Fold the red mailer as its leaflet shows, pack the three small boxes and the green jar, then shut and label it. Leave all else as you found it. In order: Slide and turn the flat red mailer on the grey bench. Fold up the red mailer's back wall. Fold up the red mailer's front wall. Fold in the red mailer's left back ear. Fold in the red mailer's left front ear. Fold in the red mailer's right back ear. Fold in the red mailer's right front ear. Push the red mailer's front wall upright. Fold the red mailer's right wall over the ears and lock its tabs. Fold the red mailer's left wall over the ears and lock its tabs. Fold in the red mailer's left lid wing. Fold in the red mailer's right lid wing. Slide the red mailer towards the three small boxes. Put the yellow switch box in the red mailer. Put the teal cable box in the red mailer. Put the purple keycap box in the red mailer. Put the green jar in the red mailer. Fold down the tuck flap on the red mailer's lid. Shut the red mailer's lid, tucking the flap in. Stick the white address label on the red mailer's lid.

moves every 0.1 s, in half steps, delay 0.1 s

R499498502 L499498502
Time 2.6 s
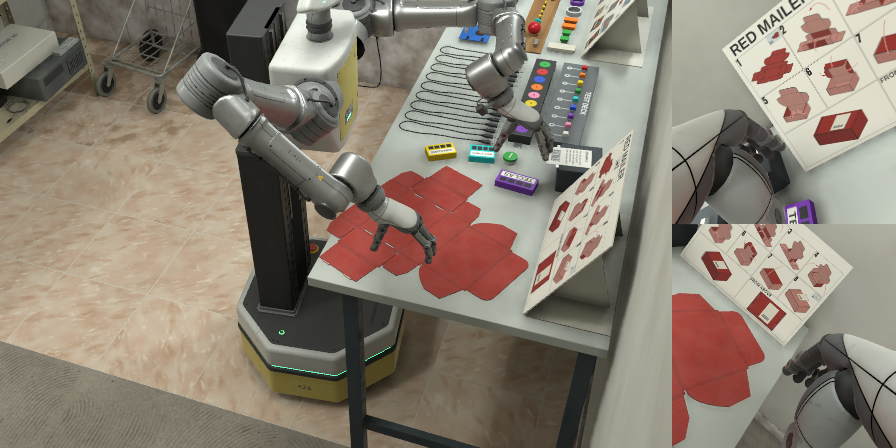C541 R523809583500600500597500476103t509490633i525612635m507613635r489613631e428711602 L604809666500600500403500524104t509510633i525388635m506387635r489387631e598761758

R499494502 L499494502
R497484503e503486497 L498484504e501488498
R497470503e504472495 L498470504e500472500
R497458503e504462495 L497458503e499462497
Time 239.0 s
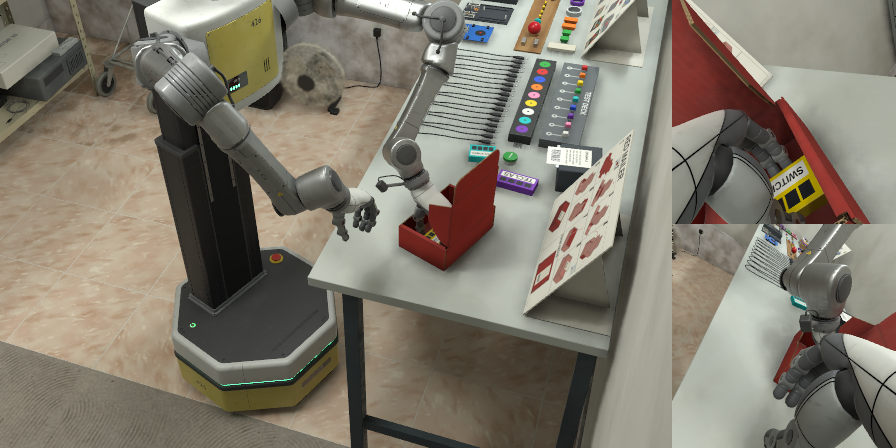C541 R496810601500600500566500575032t515527634i524574636m506575635r489575631e425694573 L545843625500600500426500568043t514480634i525421635m507420635r488420631e556742709

Lt498488498r501501500
Lt499491498i500505499m500503499
Lt500497500i500502500m500501500r500501500
Lt500501500i500499500m500499500r499500500
Lr499499500
Li500499500m500499500r500498500
Lt500501500i500499500m500499500
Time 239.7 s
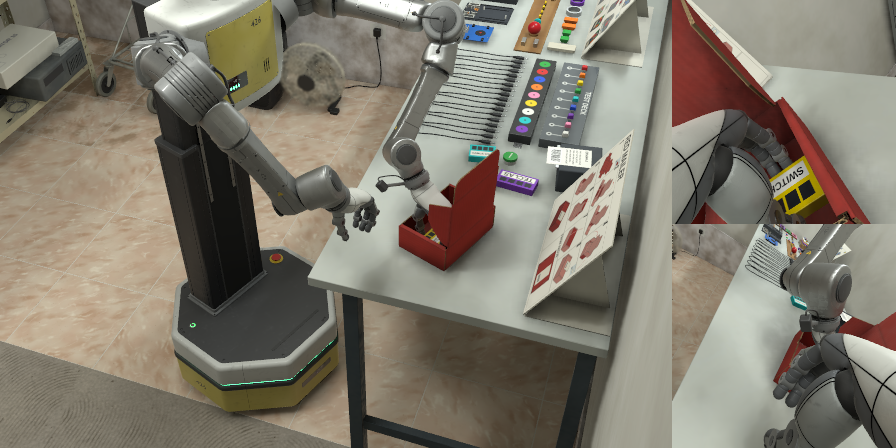C541 R496810601500600500566500575032t515527634i524574636m506575635r489575631e425694573 L545843625500600500426500568047t513482634i525419636m507419636r488419631e556742710

Lt500503500i500497500m500497500r500497500
Lt499506500i500494500m500494500r500494500
Lt499504500r500494500
Lt500502500
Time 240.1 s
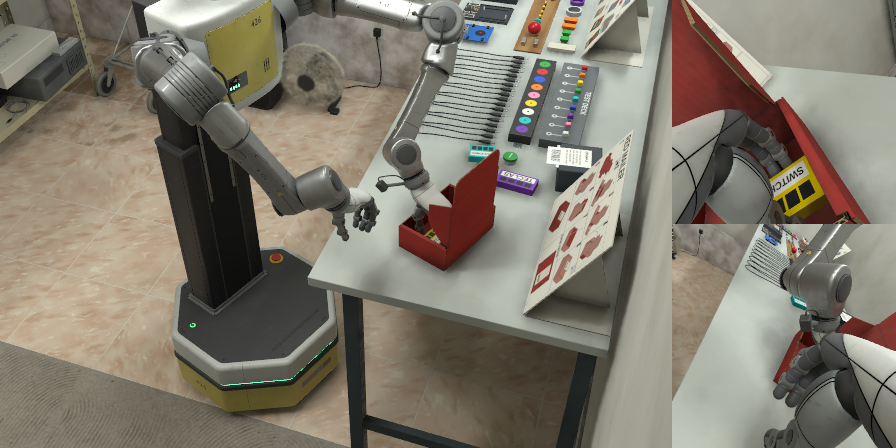C541 R496810601500600500566500575032t515527634i524574636m506575635r489575631e425694573 L545843625500600500426500568055t513486634i525415636m507415636r488415631e556742710

Lt500499500
hold
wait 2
L499476502
L498452504
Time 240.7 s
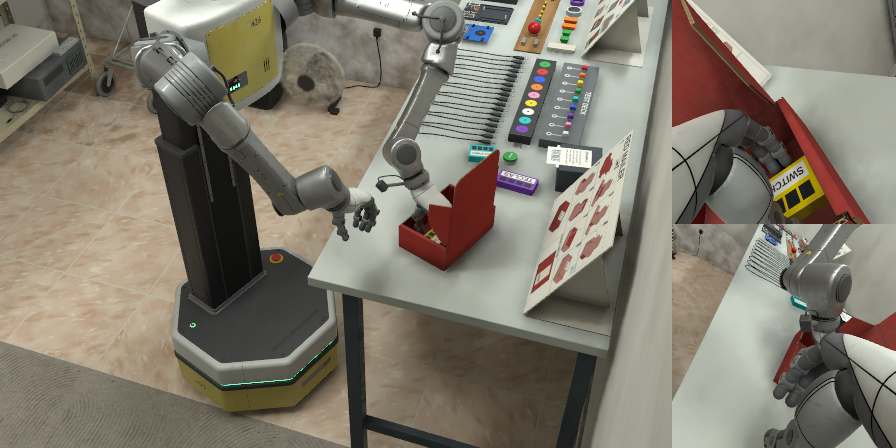C541 R496810601500600500566500575032t515527634i524574636m506575635r489575631e425694573 L545841625500600500426500568056t513486634i525413636m507413636r489412631e557740710

L501442507e506454507
L505442513e507452509
L511444522e510454523
L515448528e509456530
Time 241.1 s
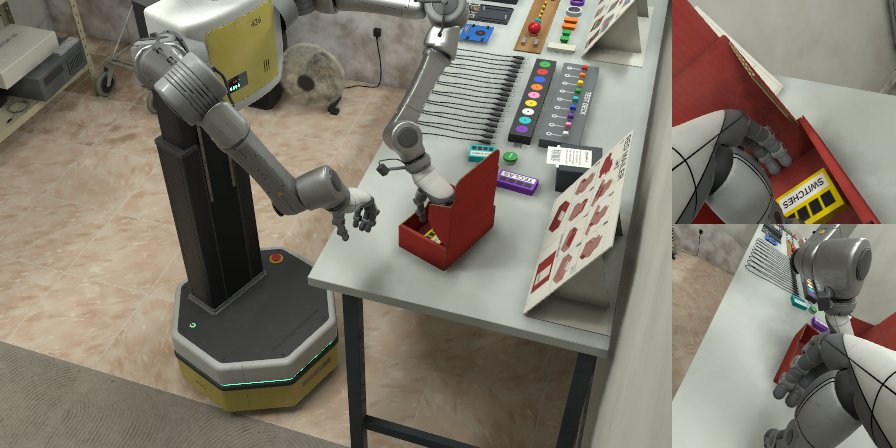C541 R496810601500600500566500575032t515527634i524574636m506575635r489575631e425694573 L547827628500600500426500568056t513486634i525413636m507413636r489412631e558730714

L510468519e504476517
L501490509
L499498502
L500498500
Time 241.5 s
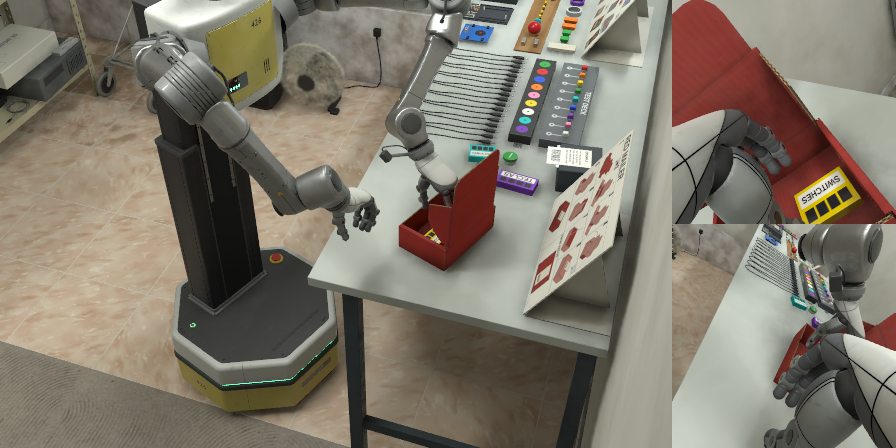C541 R496810601500600500566500575032t515527634i524574636m506575635r489575631e425694573 L548825630500600500426500568056t513486634i525413636m507413636r489412631e559726717

L496496505t500501500i500498500m500498500r500499500
L484484524t499505500i500495500m500495500r500495500
L474472543t499508500i500492500m500492500r500492500
L477470556t498510500i500490500m499490500r500490500
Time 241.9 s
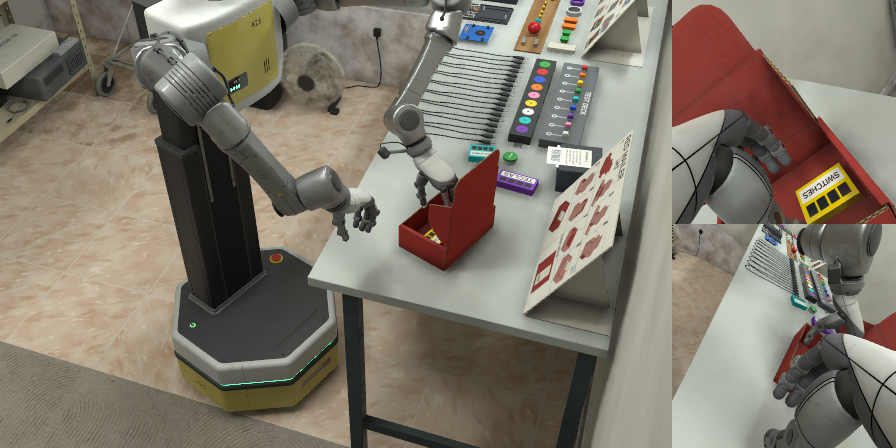C541 R496810601500600500566500575032t515527634i524574636m506575635r489575631e425694573 L545822634500600500426500568065t512490634i525409636m507408636r489408632e560725721

L490476561t498510500i500490500m499490500r500490500e508478544
L507486568e508482555
L524492574e508486570
L536496586e507488589
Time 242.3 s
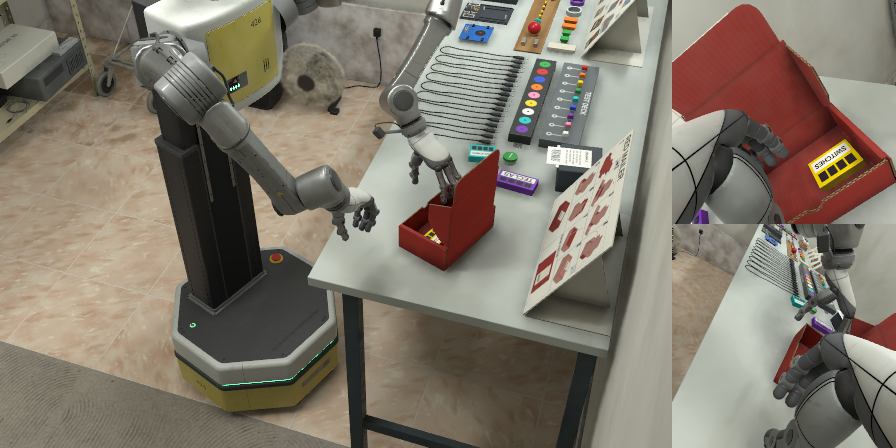C541 R496810601500600500566500575032t515527634i524574636m506575635r489575631e425694573 L548818651501600500426501568085t510500634i525399636m506399636r488398632e562721734

L546496594e501490602
L549496596e495488606
L549496591e490486599
L545498581e486486583
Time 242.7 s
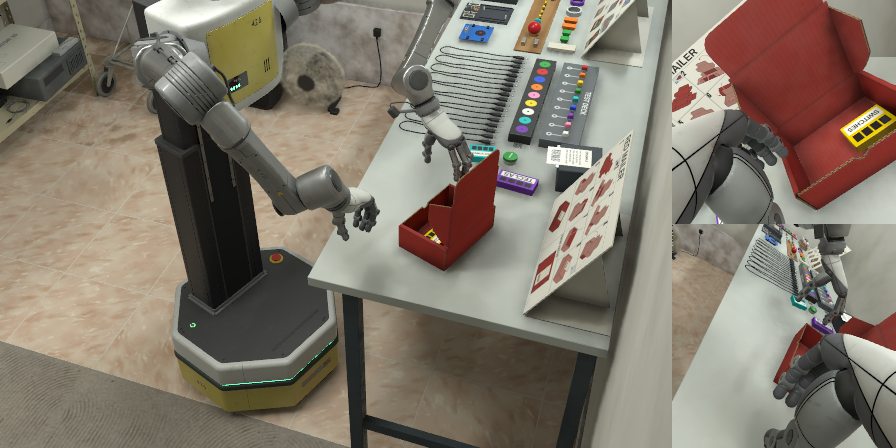C541 R496810601500600500566500575032t515527634i524574636m506575635r489575631e425694573 L559818672500600500426500568085t510500634i525399636m506399636r488398632e561718758

L540500571
L536498556
L529498544
L526498541502504501500
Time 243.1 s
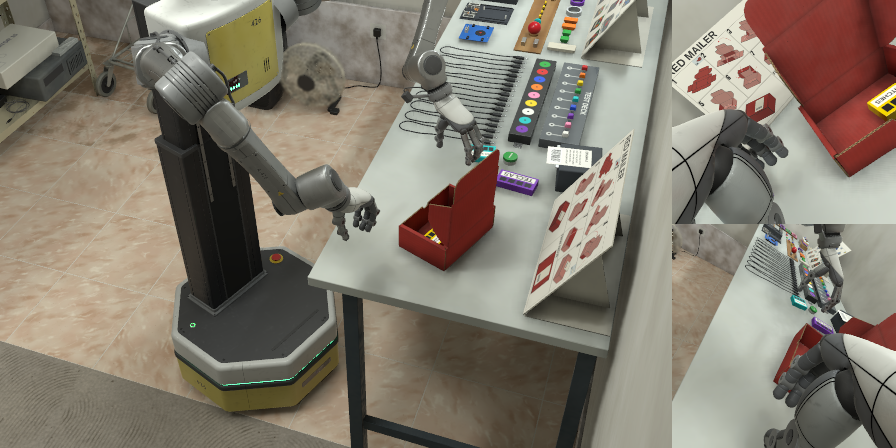C541 R496810601500600500566500575032t515527634i524574636m506575635r489575631e425694573 L566818683500600500427500568085t510500634i525399636m506399636r488398632e557716772

L526498543502506501500
L526498541500508500500
L526500541500510500500
L527500539500512500500
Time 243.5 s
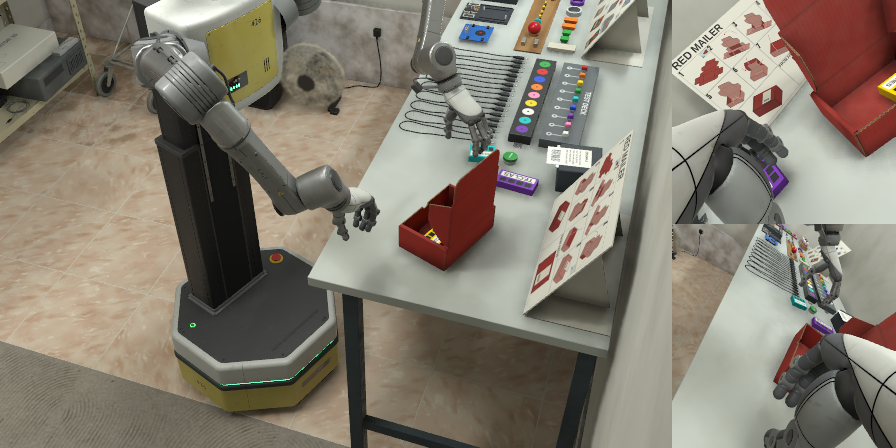C541 R496810601500600500566500575032t515527634i524574636m506575635r489575631e425694573 L573818693500600500432499573085t510500634i525399636m506398636r488398632e554715782

L526498537500514500500
L524498536500516500500
L522500535500518500500
L521500532498520499500
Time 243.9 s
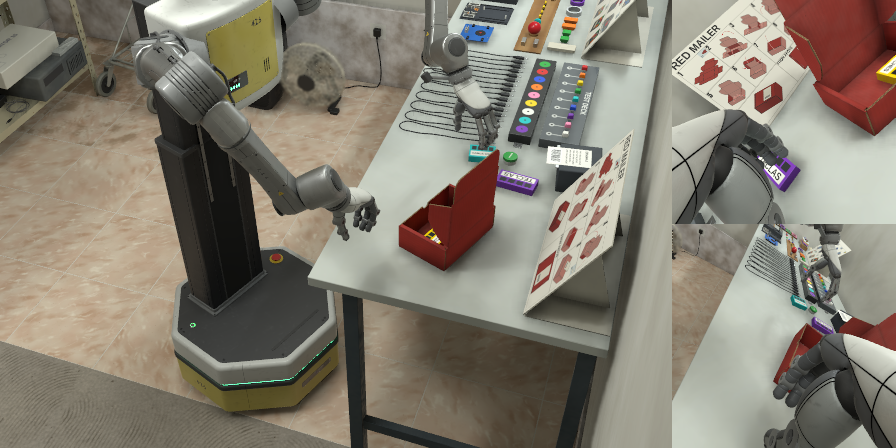C541 R496810601500600500566500575032t515527634i524574636m506575635r489575631e425694573 L579818700500600500442500582085t510500634i525399636m506398636r488398632e550713788

L522500531498522499500
L523500529501524498500
L520500525501524498500
L518500525500526500500
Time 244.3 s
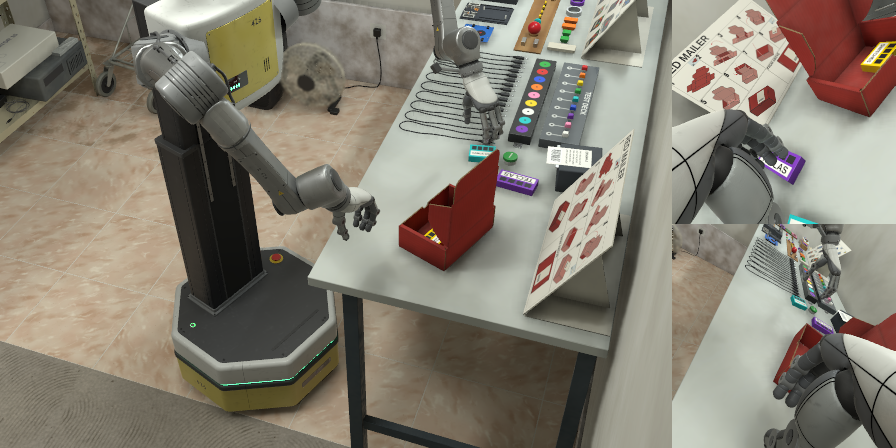C541 R496810601500600500566500575032t515527634i524574636m506575635r489575631e425694573 L584819707500600500458500591085t510500634i525399636m506398636r488398632e548712792

L519500523500528500500
L518500520500528500500
L517502518500530500500
L515502515502532501500
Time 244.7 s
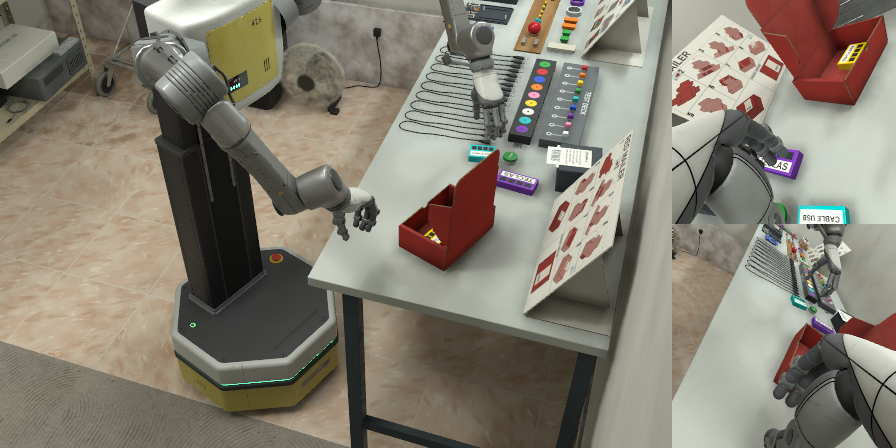C541 R496810601500600500566500575032t515527634i524574636m506575635r489575631e425694573 L588819711500600500477500597085t510500634i525399636m506398636r488398632e548711790

L514502512502532501500e515514480
L513504510500534500500
L511506509500536500500
L512504503500536500500e519530475
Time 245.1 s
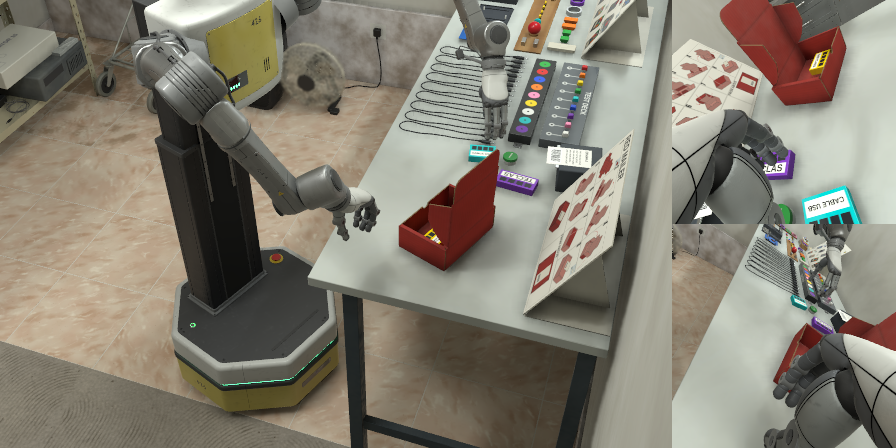C541 R496810601500600500566500575032t515527634i524574636m506575635r489575631e425694573 L592821713500600500507500600085t510500634i525399636m506398636r488398632e551714787

L509502499500534500500e517536479
L502502501500522500500e511520485
hold
hold
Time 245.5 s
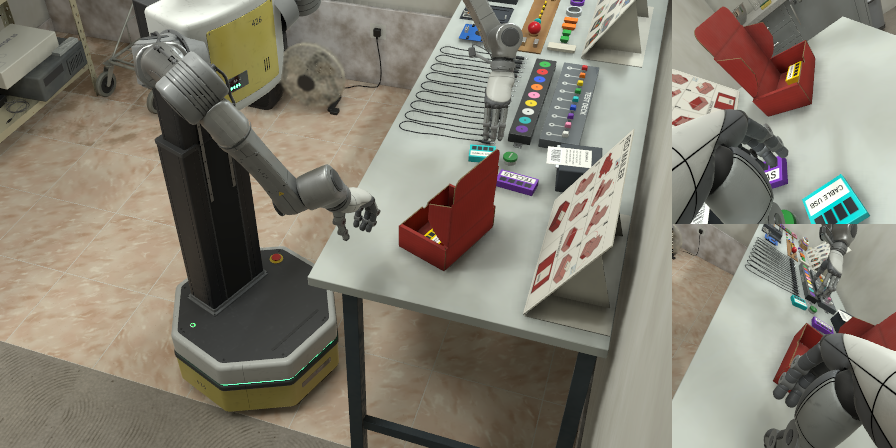C541 R496810601500600500566500575032t515527634i524574636m506575635r489575631e425694573 L593822713500600500521500598085t510500634i525399636m506398636r488398632e553718785

hold
hold
hold
hold
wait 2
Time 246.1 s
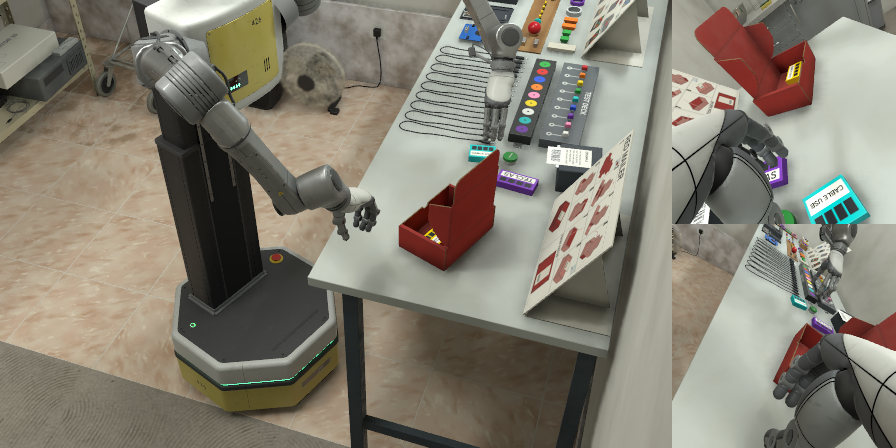C541 R496810601500600500566500575032t515527634i524574636m506575635r489575631e425694573 L593822713500600500520500598085t510500634i525399636m506398636r488398632e553718785

L477526508t500499500i500503500m500503500r500503500
L462554515t500498500i500504500m500505500r500504500
L469566511i500504500r500504500
L488564504t500498500i500504500m500504500r500505500
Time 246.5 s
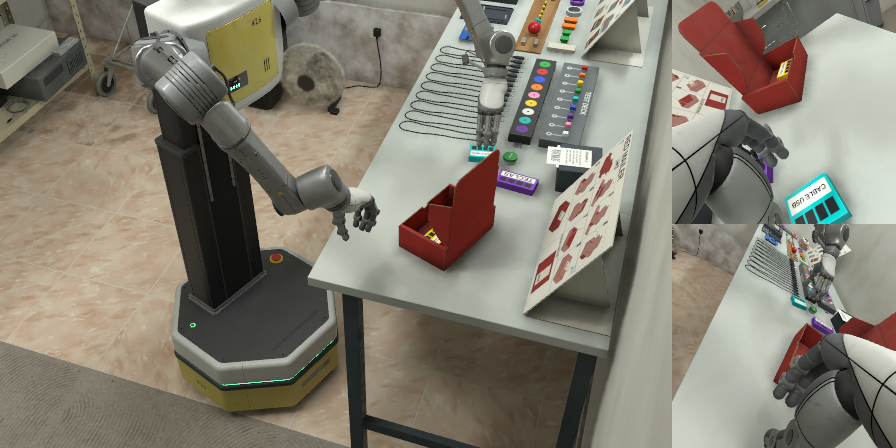C541 R496810601500600500566500575032t515527634i524574636m506575635r489575631e425694573 L588833715500600500520500598079t511498634i525403636m506403636r489402632e553723786

L496556500t500498500i500503500
L497544501
L497532501t500498500
L496522500
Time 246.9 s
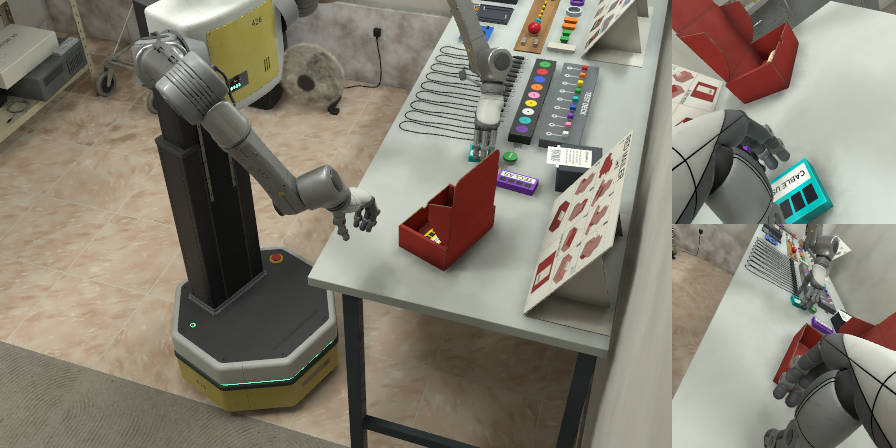C541 R496810601500600500566500575032t515527634i524574636m506575635r489575631e425694573 L588842715500600500520500598075t511496634i525405636m506405636r489405631e554730784

L496510498t500498500
Lt500498500
L497498501
Lt499500500i500501500m500501500
Lt500491500i500506500m500504500
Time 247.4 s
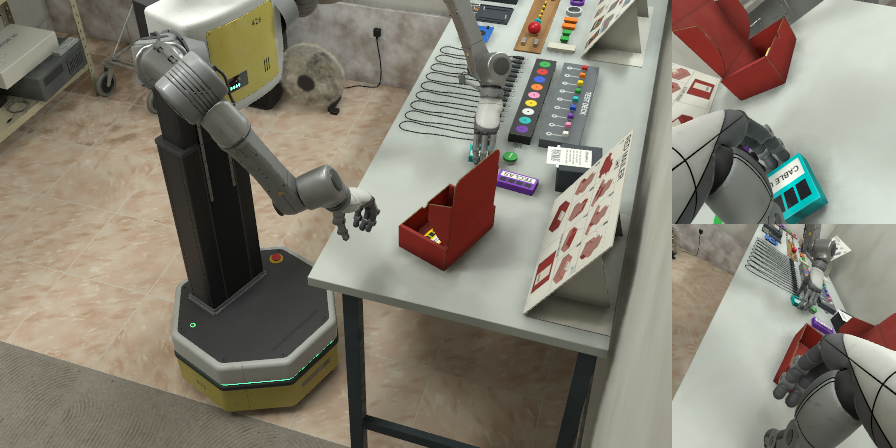C541 R496810601500600500566500575032t515527634i524574636m506575635r489575631e425694573 L588844715500600500520500598073t511494634i525405636m506405636r489405632e555732783

Lt500500499i500501500m501501500
Lt500498500i500502500m501503500r500503500
Lt500498500i500504500m500505500r500505500
Lt501496500i500504500
